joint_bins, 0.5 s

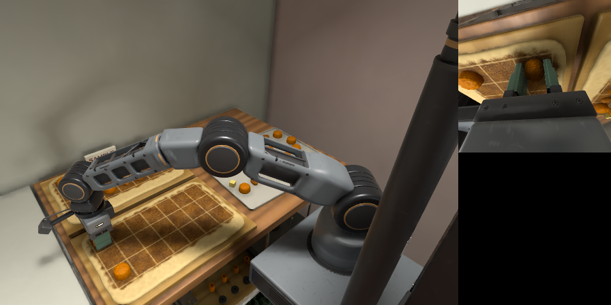R joints -46 60 54 0 66 -44, 484 437 41, 0 -1 -100, 100 -1 0, 32. Torso joints 487. Base. Camera -134 545 670, 62 -55 -56, -66 -75 1

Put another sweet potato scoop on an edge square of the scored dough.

128 125 128 128 131 128 134 128 128 128 128
